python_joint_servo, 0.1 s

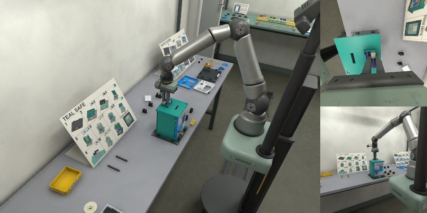R joints 21 25 47 108 -22 57 -55, 489 132 215, 0 0 -100, 100 0 0, 12. Torso joints 523. Camera 50 1105 989, 35 -71 -61, -89 -46 3
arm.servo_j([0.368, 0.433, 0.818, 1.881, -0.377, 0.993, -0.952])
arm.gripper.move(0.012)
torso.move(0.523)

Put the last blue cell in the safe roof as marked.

arm.servo_j([0.367, 0.435, 0.817, 1.884, -0.379, 0.989, -0.951])
arm.gripper.move(0.027)
